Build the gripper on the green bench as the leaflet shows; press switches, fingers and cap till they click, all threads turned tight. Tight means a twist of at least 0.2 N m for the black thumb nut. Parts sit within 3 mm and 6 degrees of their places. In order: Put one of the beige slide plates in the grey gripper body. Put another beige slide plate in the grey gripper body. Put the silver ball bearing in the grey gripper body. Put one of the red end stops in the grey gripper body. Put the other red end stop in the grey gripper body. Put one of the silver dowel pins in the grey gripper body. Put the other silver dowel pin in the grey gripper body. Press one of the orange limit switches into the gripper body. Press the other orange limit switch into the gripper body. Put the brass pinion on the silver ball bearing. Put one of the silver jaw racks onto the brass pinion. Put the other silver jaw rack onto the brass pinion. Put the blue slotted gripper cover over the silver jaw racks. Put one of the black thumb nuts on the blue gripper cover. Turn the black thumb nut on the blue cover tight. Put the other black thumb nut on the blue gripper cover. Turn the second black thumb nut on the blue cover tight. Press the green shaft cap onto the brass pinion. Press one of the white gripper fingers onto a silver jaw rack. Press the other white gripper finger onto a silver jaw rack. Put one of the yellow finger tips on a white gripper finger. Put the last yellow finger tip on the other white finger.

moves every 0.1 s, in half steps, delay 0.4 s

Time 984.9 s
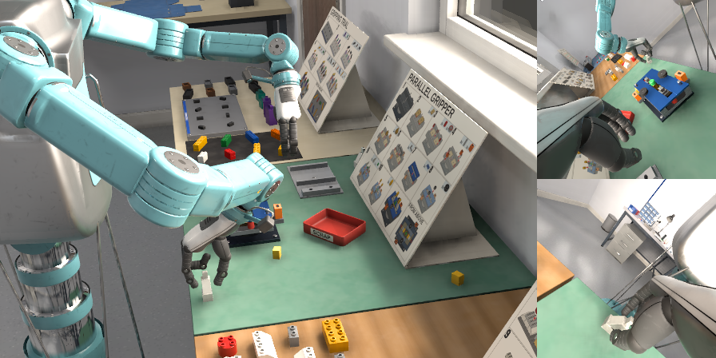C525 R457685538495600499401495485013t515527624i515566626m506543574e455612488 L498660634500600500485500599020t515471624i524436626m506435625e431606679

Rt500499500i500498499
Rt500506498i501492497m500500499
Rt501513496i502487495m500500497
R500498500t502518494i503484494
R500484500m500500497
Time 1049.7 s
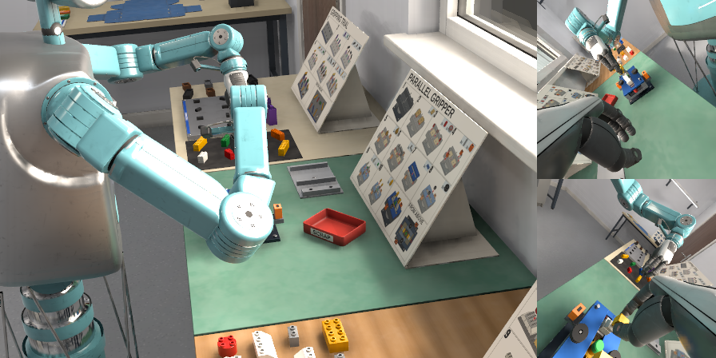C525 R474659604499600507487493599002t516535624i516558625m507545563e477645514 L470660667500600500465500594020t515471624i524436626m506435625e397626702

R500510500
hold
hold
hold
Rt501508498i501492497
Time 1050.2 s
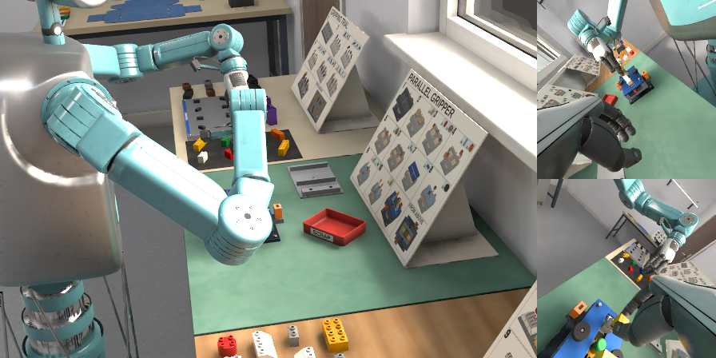C525 R474661604500600507487493599002t516535624i516558625m507545563e476645513 L470660667500600500465500594020t515471624i524436626m506435625e397626702

Rt501500500i500499500
Rt500499500i500501500
Rt500499500i500502500
Rt500498500i500502500
Rt500498500i500502500
Rt500496500i500503500
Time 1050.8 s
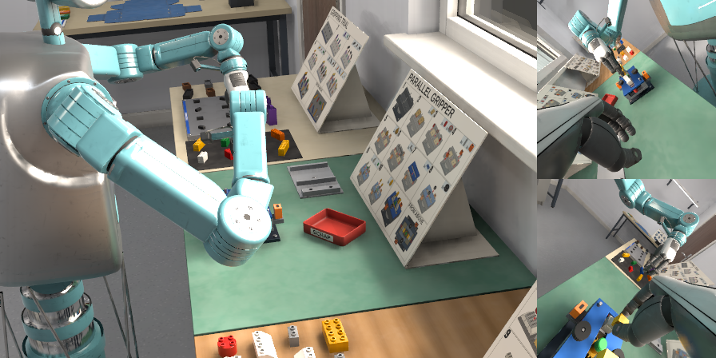C525 R474662604500600507487493599004t516533624i516560626m507545563e476646513 L470660667500600500465500594020t515471624i524436626m506435625e397626702

Rt500498500m500499503
Ri499502500m500498504
Rt499499500m500499507
R500492500m500500505
R500478500m500500503
R500464500m500500502
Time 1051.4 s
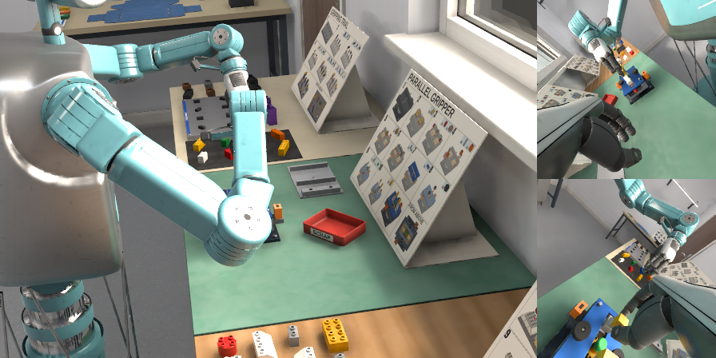C525 R474662604500600507487493599009t516530624i516564626m507544564e476646513 L470660667500600500465500594020t515471624i524436626m506435625e397626702

R500460500m500500502
R500466500
Rm499500502
Rm499500502
Rm500500502
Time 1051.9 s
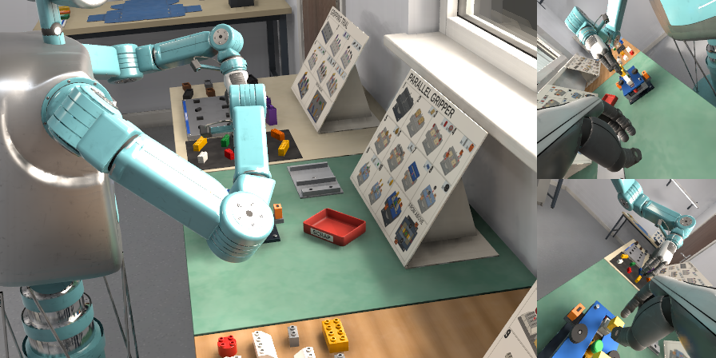C525 R474656604500600507487493599010t515529624i515564626m507543570e478643515 L470660667500600500465500594020t515471624i524436626m506435625e397626702

hold
R501488496
R506468487498502500500
R516450472498506500500
R524440455498510500500
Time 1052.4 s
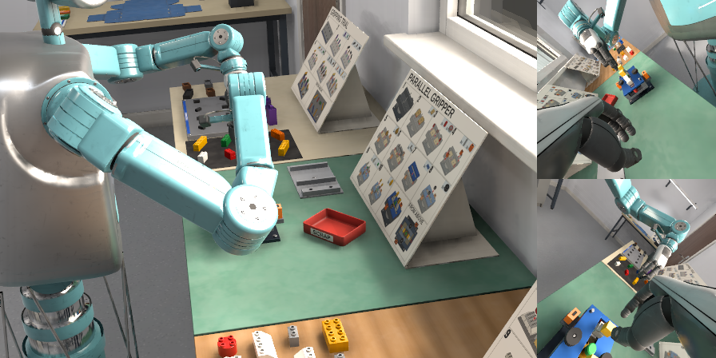C525 R474653604500600507487493599010t515529624i515564626m506543573e479642515 L470660667500600500465500594020t515471624i524436626m506435625e397626702

R530436439498512502500
R535440432496512501500
R538446428496514501500
R538450424496516501500
R541456423496516501500
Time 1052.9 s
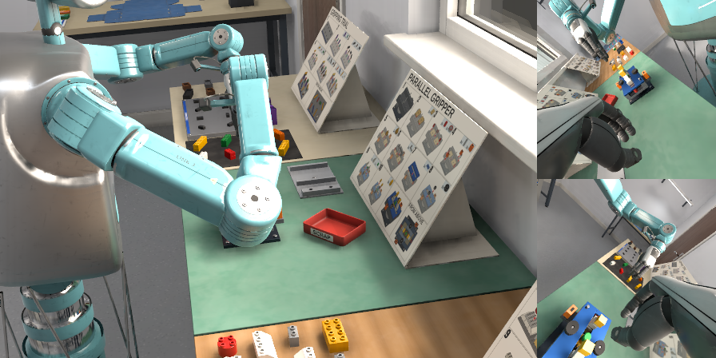C525 R479640595500600506494494600010t515529624i515564626m507543574e482634510 L470660667500600500465500594020t515471624i524436626m506435625e397626702

R543460421496516499500
R541470423496516499500
R536482426496514501500
R530498439496512501500
R521516462
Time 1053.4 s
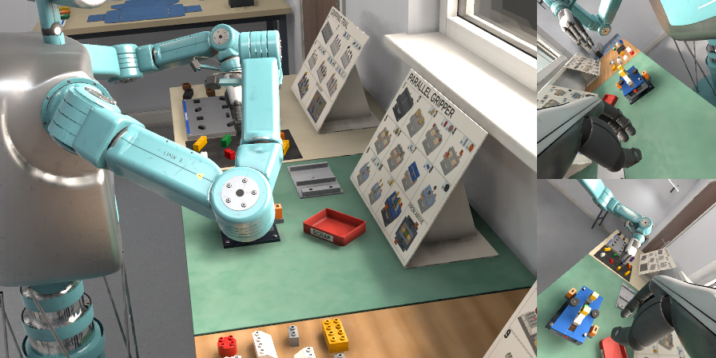C525 R489627575500600503508497600010t515529624i515564626m507543574e480624494 L470660667500600500465500594020t515471624i524436625m506435625e397626702

R511520481498504500500
hold
hold
hold
hold
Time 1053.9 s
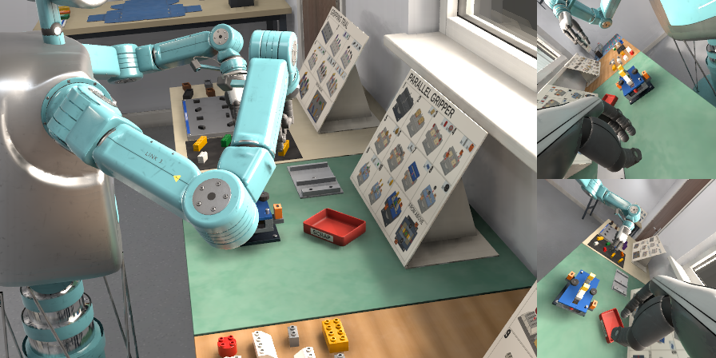C525 R496628561500600501517500599010t515529624i515564626m507543574e473621483 L470660667500600500465500594020t515471624i524436626m506435625e397626702

hold
hold
hold
hold
hold
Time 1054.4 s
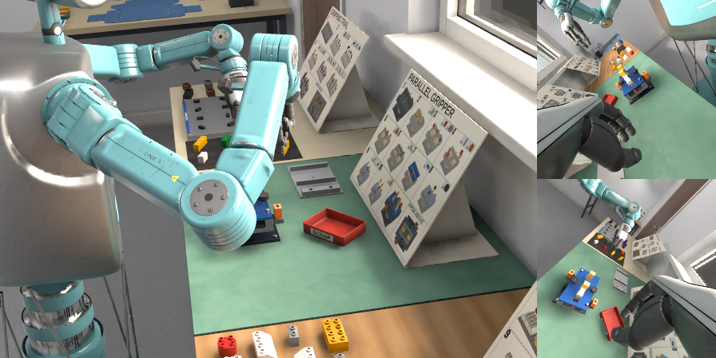C525 R496628561500600500517500599010t515529624i515564626m507543574e473621483 L470660667500600500465500594020t515471624i524436626m506435625e397626702

hold
hold
hold
hold
hold
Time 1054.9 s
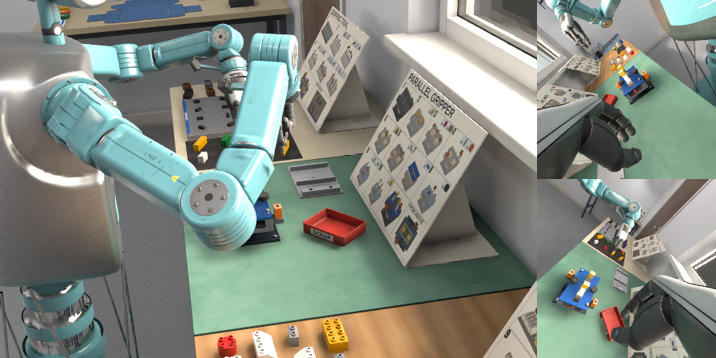C525 R496628561500600500517500599010t515529624i515564626m507543574e473621483 L470660667500600500465500594020t515471624i524436625m506435625e397626702

done
